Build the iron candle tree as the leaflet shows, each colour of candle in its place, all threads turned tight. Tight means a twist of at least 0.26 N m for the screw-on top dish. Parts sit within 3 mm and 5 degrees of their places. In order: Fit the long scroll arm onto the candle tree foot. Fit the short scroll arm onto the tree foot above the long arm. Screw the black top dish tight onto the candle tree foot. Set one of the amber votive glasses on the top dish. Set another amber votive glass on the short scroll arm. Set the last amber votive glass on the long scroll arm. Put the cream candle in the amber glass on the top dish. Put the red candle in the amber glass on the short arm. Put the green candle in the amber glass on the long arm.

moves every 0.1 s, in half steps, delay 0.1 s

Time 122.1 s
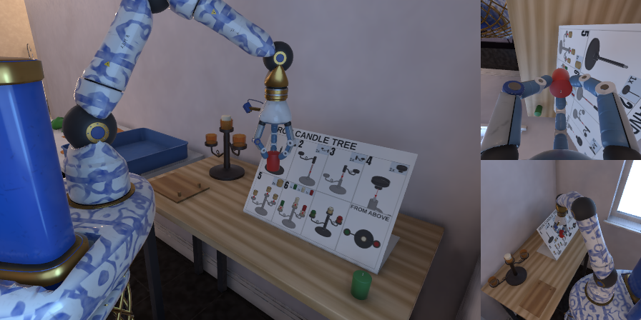C522 R522570445500600500592500539033t500476646i521512646m478512646e444474436

R452458617500506500500
R453466621500506500500
R455476621
R455486623502504502500
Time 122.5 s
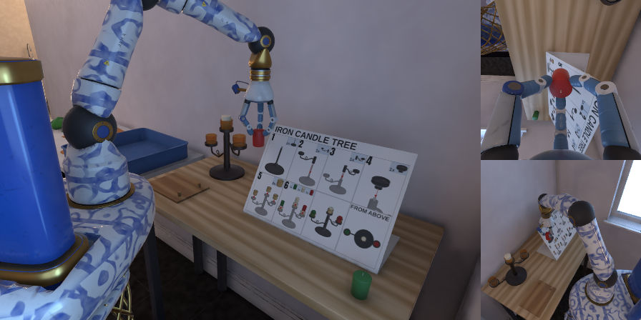C522 R514562470500600500594500535033t500476646i521512646m478512646e436472441

R455494623502506502500
R457502620
R460510613500502500500
R467514589
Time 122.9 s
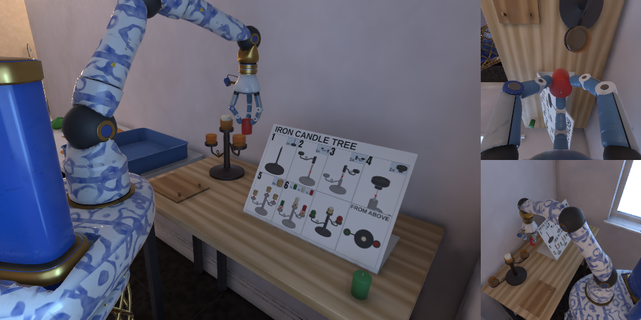C522 R506561496500600500595500532033t500476646i521512646m478512646e434476451

R473514563502502500500
R482510537
R488506519
R493502508
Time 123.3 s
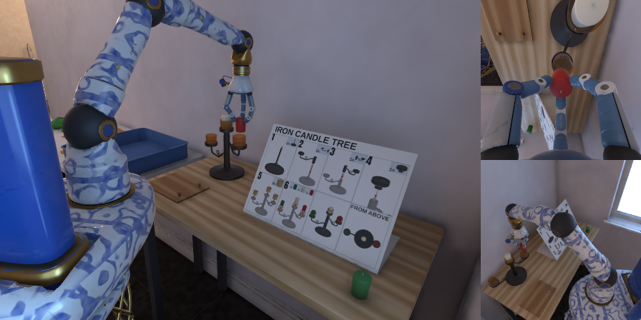C522 R502564509500600500595501531033t500476646i521512646m478512646e434480458

R497502503
Rm509496497
R495500497
hold
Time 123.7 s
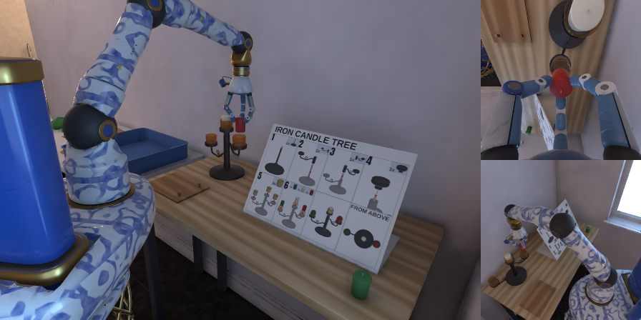C522 R502564511500600500595500531033t500476646i521512646m478513646e434481459

hold
hold
R496518499
R494538499
R494550499
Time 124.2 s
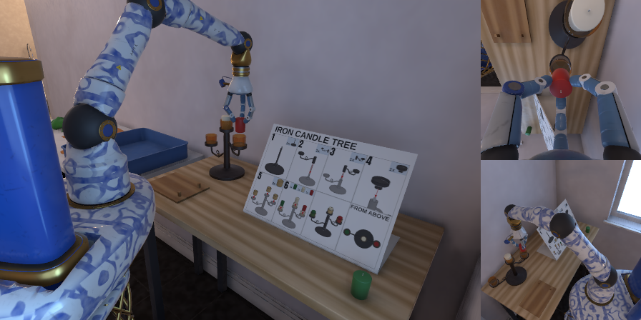C522 R502565511500600500595500531033t500476646i521512646m478513646e434481459

R495550497
R495540497
R495526497
R495516497
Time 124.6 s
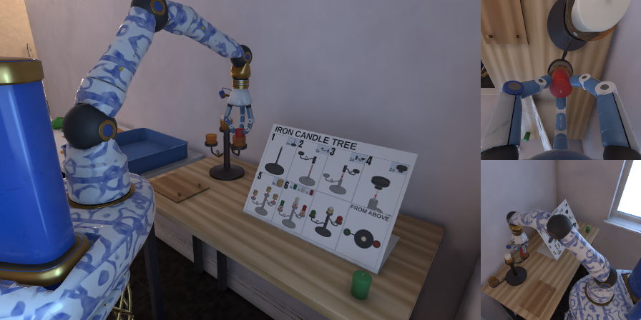C522 R501575511499600500595500531033t500476646i521512646m478513646e435483462

R497508497
R497504497
hold
hold
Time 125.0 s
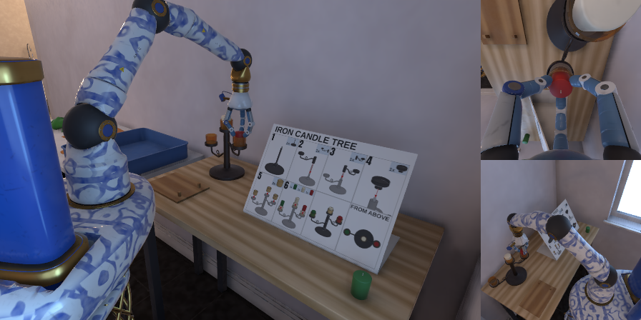C522 R501577511500600500595500531033t500476646i520512646m478513646e436484462

Rt500506498i491495497m507497498
R495498497t500502499i497498499m502499499
Rt500499500i501500500m499500500
Rt500499500i501500500m499501500
R498498498t500498500i502501500m499501500
R498494498t500498500m498501500
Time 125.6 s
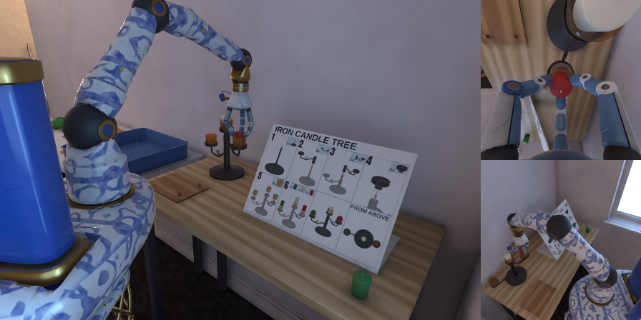C522 R501577511500600500595500531036t500474646i522513647m477513646e436484462

R495480497t500494500i505503500m495503500
R495464495t500498500i503501500m498501500
R496452491t500493500i507504500m494503500
R500446484t500494500
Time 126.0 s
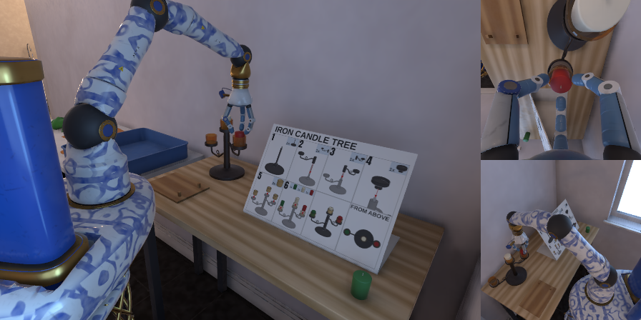C522 R501573511500600500595500531044t500470646i525515647m473515646e435482461

R505450468
R512456450
R519468430i501500500m499501500
R524480413e526502488
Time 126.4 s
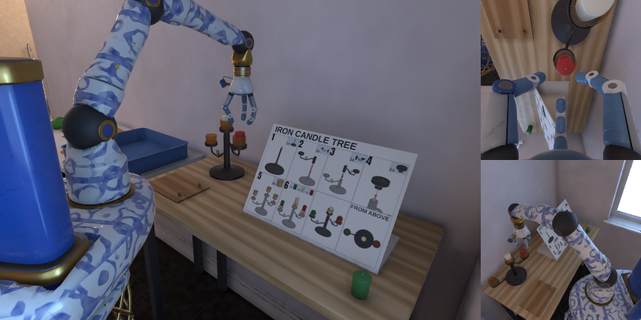C522 R503563505500600501595500531055t500464646i530518647m469517646e434478456

R532492395
R538504385
R543514380
R543522380500500498500
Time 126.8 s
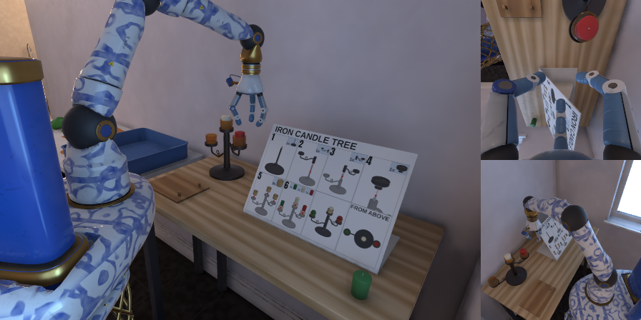C522 R510561484500600501595500531055t500464646i531518647m469518646e435474447

R543528382
R546532383
R546536385
R546540385
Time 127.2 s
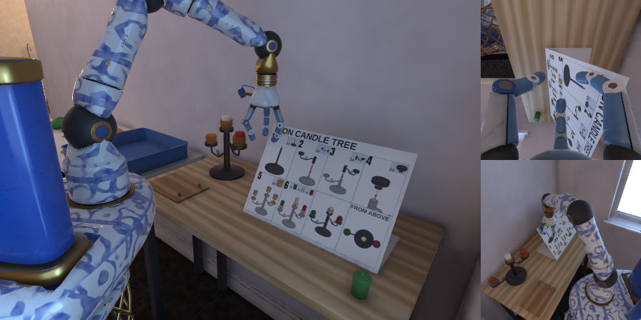C522 R520566459500600501595500532055t500464646i531518647m469518646e440473441

R547542389
R550544391
R550548393
R550550393
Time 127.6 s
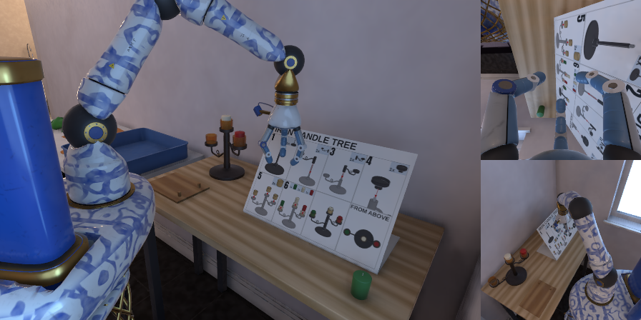C522 R531575436499600501595500531055t500464646i531518647m469518646e451478437

R550552395
R550552395
R553554396499500496500
R555554398
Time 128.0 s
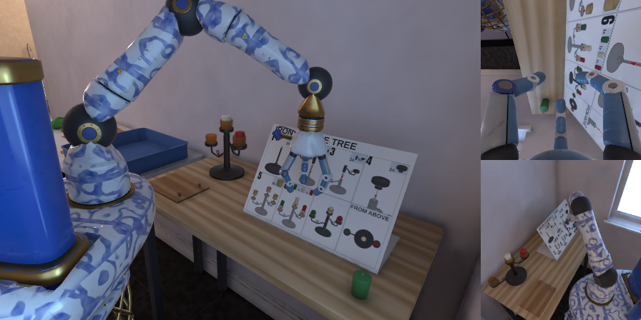C522 R542586414499600501595501531055t500464646i531518647m469518646e466487430

R555554398
R554554400
R554554402
R553550404
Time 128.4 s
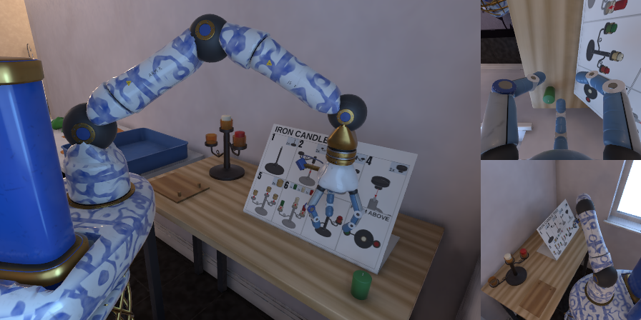C522 R554597392499600501595500531055t500464646i531518647m469518646e480501418

R543542419
R531534438
R518522461
R507512478
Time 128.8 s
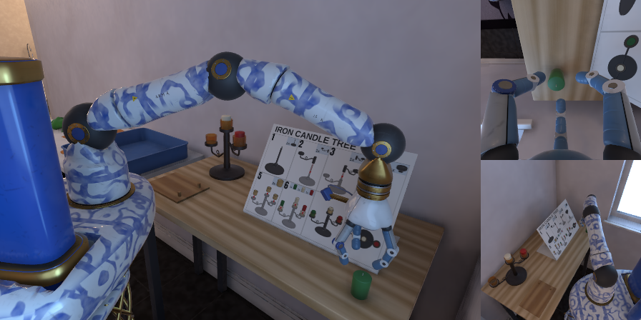C522 R564606375499600501595500532055t500464646i531518647m469518646e488518404

R498504492
hold
R494500499
hold
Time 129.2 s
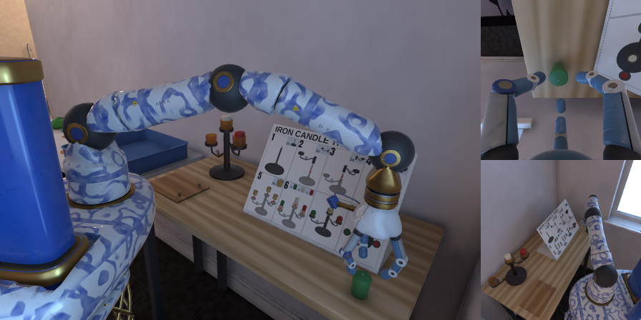C522 R566608372500600500595500531055t500464646i531518647m469518646e489522402

hold
hold
R489508498t500502500i497499500m502499500
R487516497t500505500i495497500m504498500
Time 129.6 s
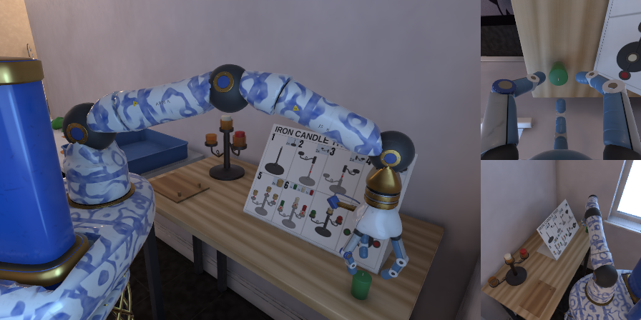C522 R566608372500600500595500531055t500464646i531518647m469518646e489522402

R487522497
R489522496t500504500i495497500m504498500
R489520498498500500500t500504500i495497500m504498500
R489520498t500504500i495497500m504498500
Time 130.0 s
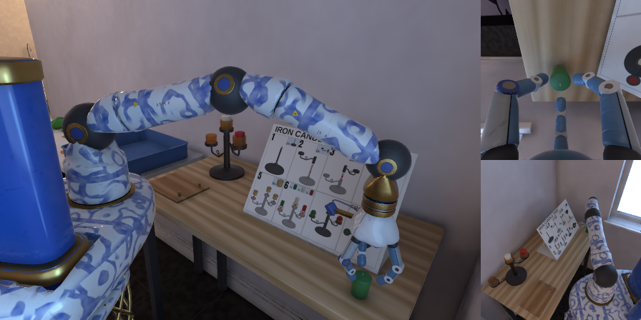C522 R565612371500600500595500531044t500469646i525515647m473516646e490523402

R492516500t500504500i495497500m504498500
R494514499t500504500i495497500m504497500
Rt500504500i500500499m504497500
Rt500501500i498499499m500499500
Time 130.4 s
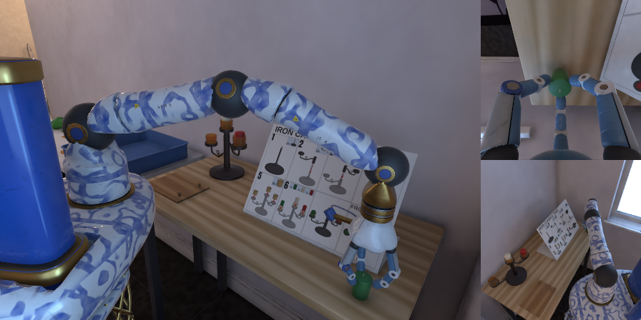C522 R565615371500600499595500532035t500473647i521512647m477513647e490525402

Rt500503498i494497497m504498498
Rt500506498i490494497m508496497
Rt500506498i492495497
R491500498
R491498498
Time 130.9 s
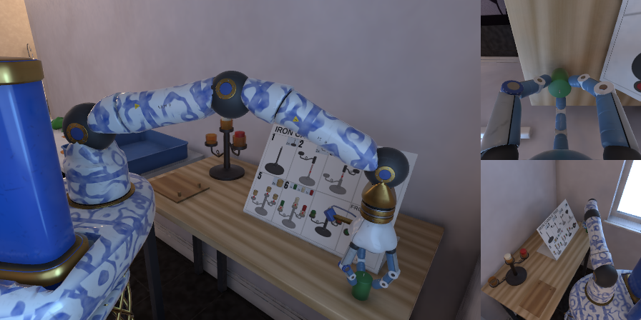C522 R565616371500600499595500532033t500474646i519511646m478513646e490525402

R491488498i492496497
R490476502t500506498m508495497
R486468511
R479464527i492495497
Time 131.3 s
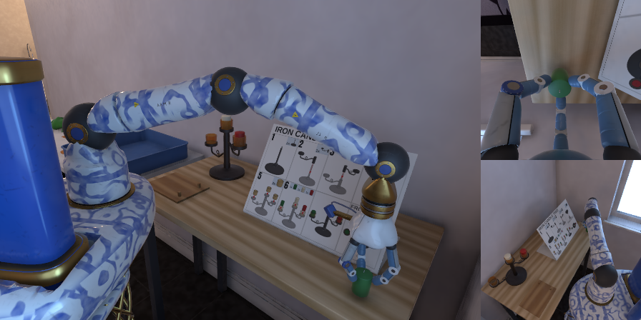C522 R565612372500600499595500532033t500474646i519511646m478513646e490523402

R468462548500498500500
R454458570500496500500t500507497i491495496m509495496
R441456587500494500500t500508497i490494496m510494496e477448573
R431458597500490500500i490494495e470446576
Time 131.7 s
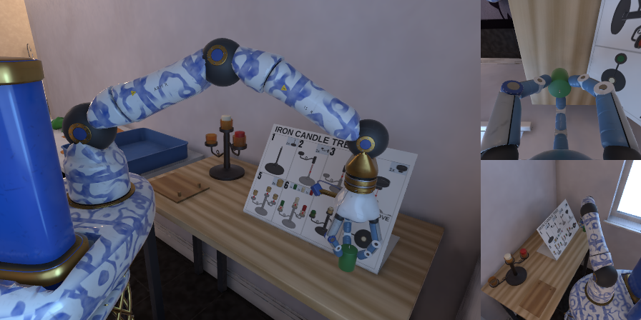C522 R558604384501600499594499533033t500474646i519511646m478513646e485510411

R424460601500486502500e462448570
R422462599500482502500e457452563
R419464598500480502500
R415466599500478502500
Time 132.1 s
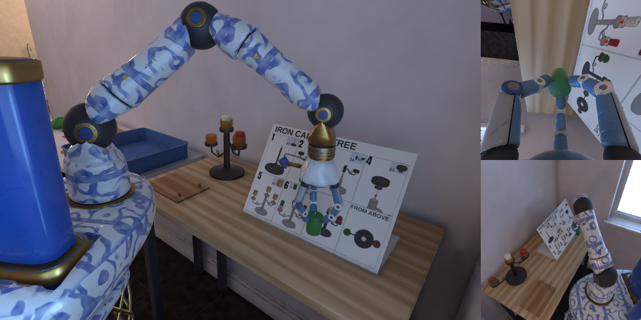C522 R543596405501600499590499544032t500474646i519511646m478513646e473492425

R415466597500478502500
R412468595500478502500
R412468595500478502500
R412470595500478502500
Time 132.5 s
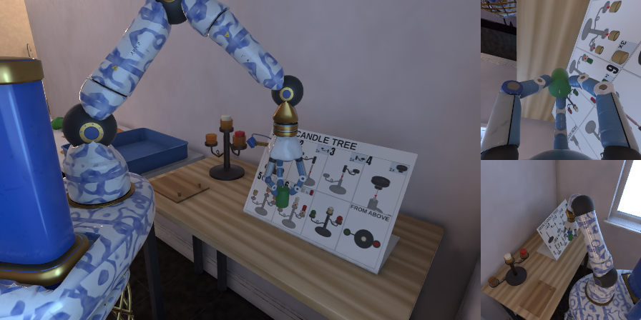C522 R526589426502600500582499557032t500474646i519511646m478513646e456479432

R411470596500476502500
R411472596500476502500
R412472595498478502500
R411474598498478502500
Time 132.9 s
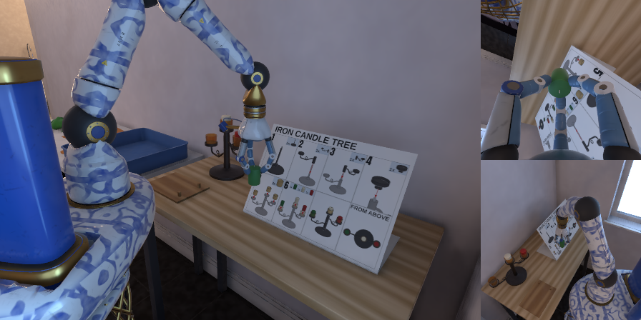C522 R508583447502600500571499570032t500474646i519511646m478513646e440471434

R411476598500478502500
R413478597500478502500
R418478600500478502500
R419480604500476502500
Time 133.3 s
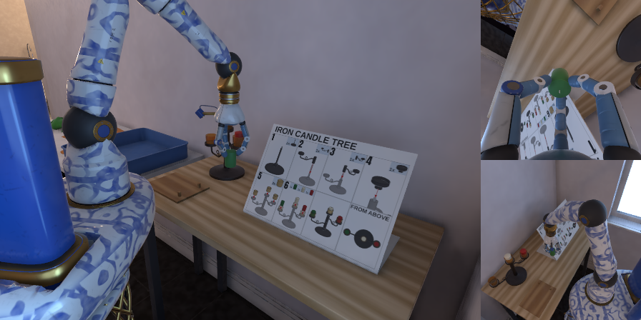C522 R491578468501600499559500581032t500474646i519511646m478513646e428467434

R421482606500476502500
R423486607500478502500
R432488611500478500500
R437492614502478500500
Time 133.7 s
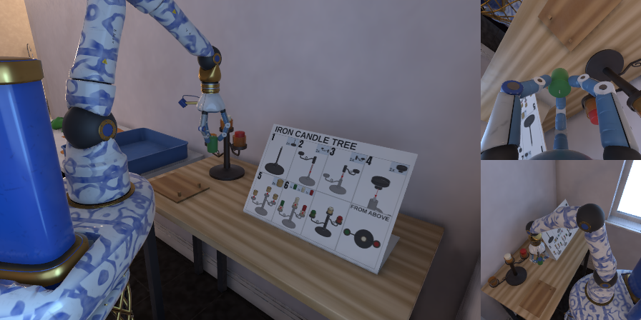C522 R476575491501600499545501589032t500474646i519511646m478513646e423467438

R444496619502478502500
R453500621502478502500
R466504624502478500500
R479508626502480500500
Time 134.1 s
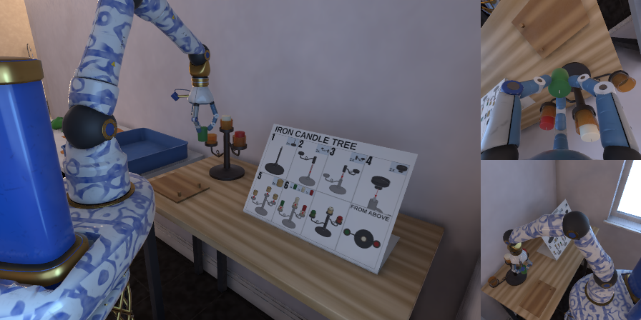C522 R466574517500600499530501595033t500474646i519511646m478513646e423472451

R491512625502482502500
R502518620502486502500i491494496m511494495
R515520615502490500500
R521522606502494500500
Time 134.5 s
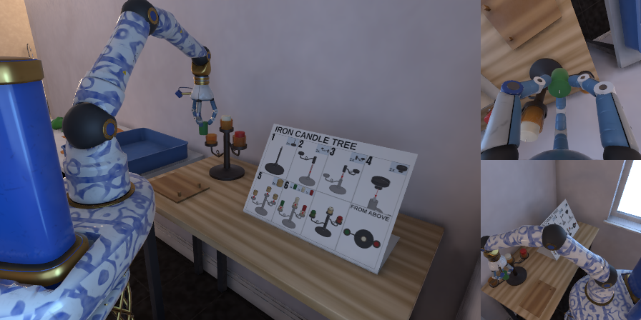C522 R465576543500600498518502598032t500474646i519511646m478513646e426486469

R522520581502496500500
R518518555
R513512530
R507508513
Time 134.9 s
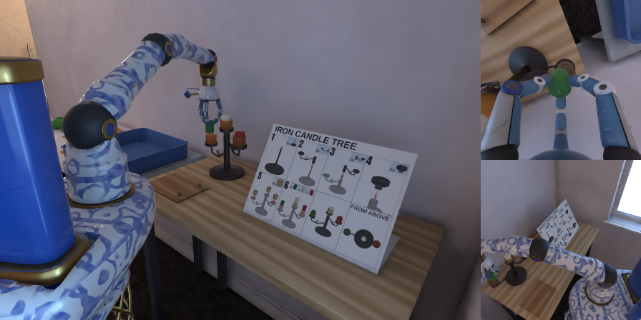C522 R470579560500600498516502599032t500474646i520510646m478513646e432506484

R502504502
hold
hold
R494502491
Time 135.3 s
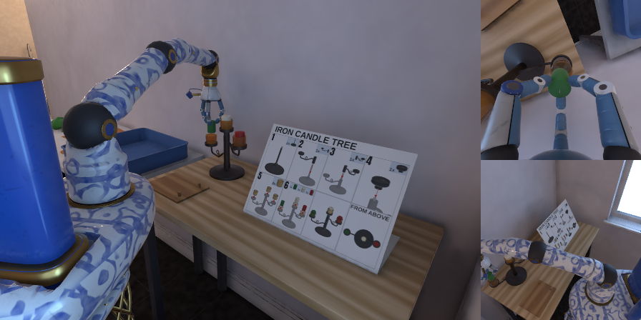C522 R471580562500600499516501599032t500474646i520510646m478513646e434512486

hold
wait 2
R492518493i490495496m510493496
R491536496
R491548496
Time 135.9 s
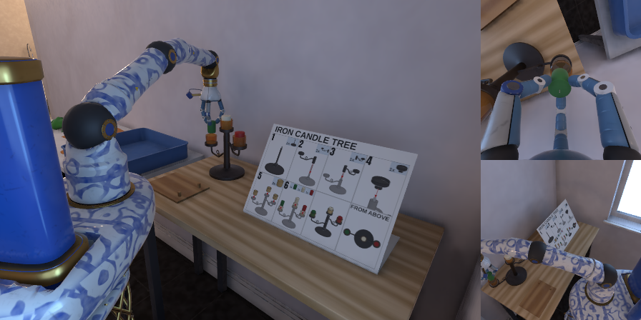C522 R471581563500600499516501599032t500474646i520511646m478513646e434512487

R494548493t500507498i492496497m508494497
R496538491t500506498i494497498m507495497
R496526491
R494516491t500506498
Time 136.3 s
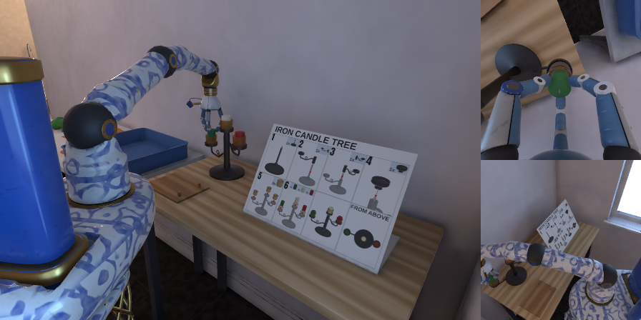C522 R471590563500600499516501599033t500474646i519511647m478512646e434515488

R494510491
hold
R494504493
hold
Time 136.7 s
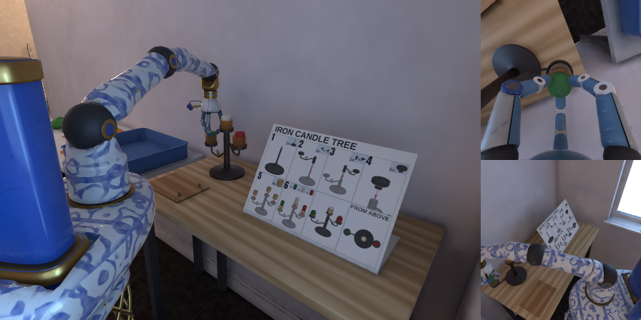C522 R471592563500600499516501599033t500474646i520511647m478512646e434515488

hold
Rt500505499i494497498m506496498
R494502491t500502499i498499499m502499499
Rt500499500i501500500m499500500
R494502493t500499500i501501500m499501500
R494500493t500498500i502501500m499501500
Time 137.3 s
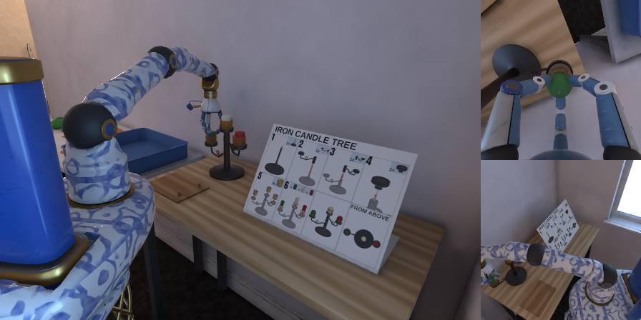C522 R471592563500600499516501599035t500473646i520511647m477513646e434515488

R494494491t500498500i502501500m498501500
R494478491502500500500t500494500i506504500m495503500
R494460489504500499500t500498500i505503500m498501500
R492444481t500494500i508505500m494504500
